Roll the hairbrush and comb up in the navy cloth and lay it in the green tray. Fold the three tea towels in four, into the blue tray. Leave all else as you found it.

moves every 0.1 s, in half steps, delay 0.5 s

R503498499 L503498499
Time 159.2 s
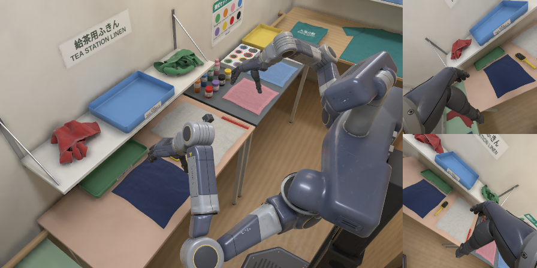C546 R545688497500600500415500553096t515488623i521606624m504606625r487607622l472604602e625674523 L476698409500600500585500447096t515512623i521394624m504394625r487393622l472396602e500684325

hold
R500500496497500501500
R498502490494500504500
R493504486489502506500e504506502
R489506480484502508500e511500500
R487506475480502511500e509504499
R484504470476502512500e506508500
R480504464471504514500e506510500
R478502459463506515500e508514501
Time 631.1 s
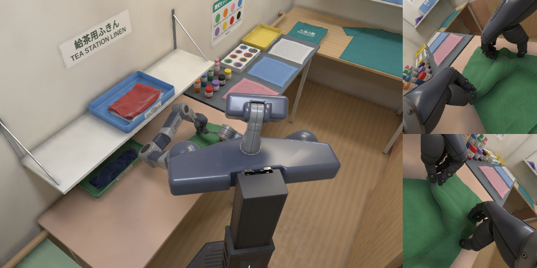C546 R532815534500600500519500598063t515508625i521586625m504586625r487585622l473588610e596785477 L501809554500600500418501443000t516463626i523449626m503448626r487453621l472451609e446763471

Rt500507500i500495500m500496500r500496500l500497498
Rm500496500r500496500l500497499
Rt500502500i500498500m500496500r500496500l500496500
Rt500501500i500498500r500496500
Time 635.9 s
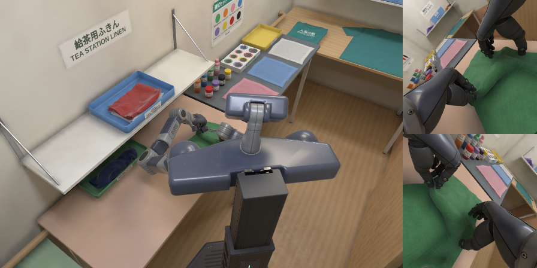C546 R531812534500600500525500597074t515503625i521591626m504592625r487593622l472594607e593784478 L500809554508599513419514443000t516463626i523449626m503448626r487453621l472451609e445769464

R495492502500506500500 L502498496507500494500
R492490503500510500500 L500500496511500494500
R492492503500512500500 L500500496514500493500
R492494503502514501500 L500500496515500491500
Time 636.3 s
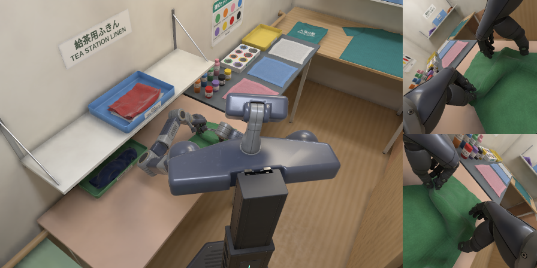C546 R531811534500600500526500597076t515501624i521592626m504592625r487593622l472594607e593784479 L501809554509599513419515444000t516463626i523449626m503448626r487453621l472451609e445769464

R492498503502514501500 L500500496513500490500
R495506502500510500500 L499498497512500492500
R497514501500508500500 L501498498509500495500
R498516499 L502500496506500496500
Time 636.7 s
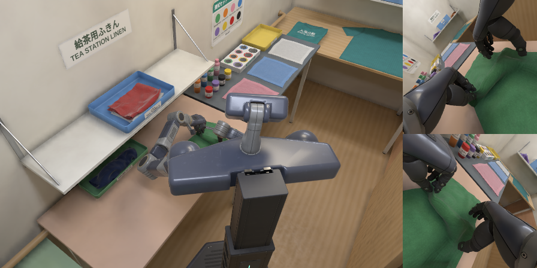C546 R529810535500600500533500595076t515501624i521592626m504592625r487593622l472594607e590782481 L501809554514597520420523445000t516463626i523449626m503448626r487453621l472451609e445773459

R501516498500504500500 L502500496505500498500
R501510498 L503498497503500497500
R501506498 L501498498
hold
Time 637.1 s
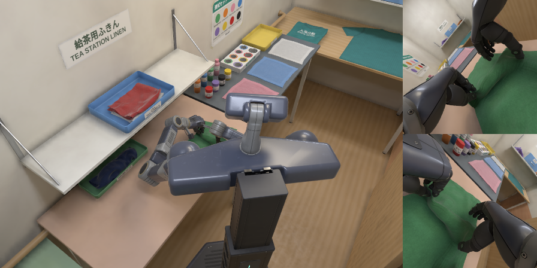C546 R527811536500600500541500591076t515501624i521592626m504592625r487593622l472594607e587781482 L500809554519594528421532447000t516462626i523449626m503448626r487453621l472451609e446777455

hold
hold
hold
R503500499 L503498499502500501500
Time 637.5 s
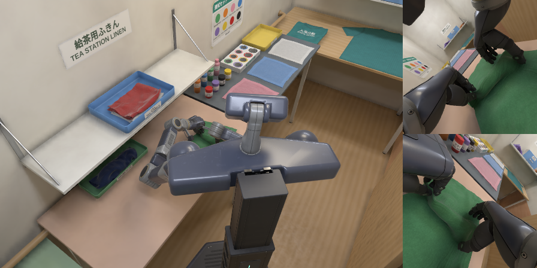C546 R527814536500600500542500591076t515501624i521592626m504592625r487593622l472594607e586782481 L501809554521593531422535448000t516462626i523449626m503449626r487453621l472451609e447778453

R503504499
R503506499
R501506498
R501506498
R501506498
R501508498
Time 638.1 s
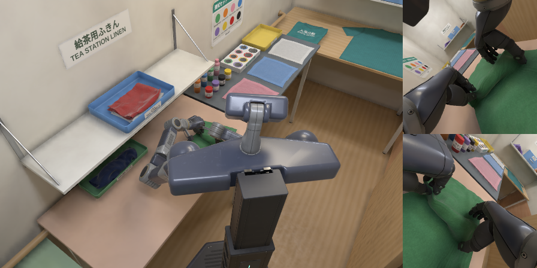C546 R527815536500600500542500591076t515501624i521592626m504592625r487593622l472594607e586782481 L500809554521593531422535448000t516462626i523449626m503449626r487453621l472451609e447778453

R501508498
Rt500501500 L501500498
hold
R502508496m501501501
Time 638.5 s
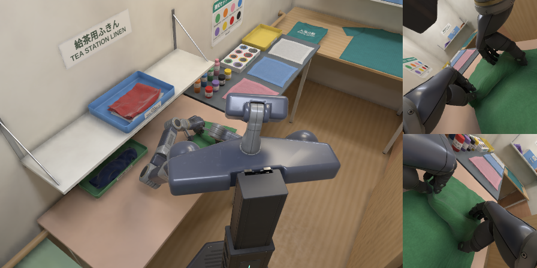C546 R527816536500600501542499591076t515501624i521592626m504592625r487593622l472594607e586782481 L500809554521593531422535448000t516462626i523449626m503449626r487453621l472451609e447778453

hold
hold
hold
Rt500502500m501501501
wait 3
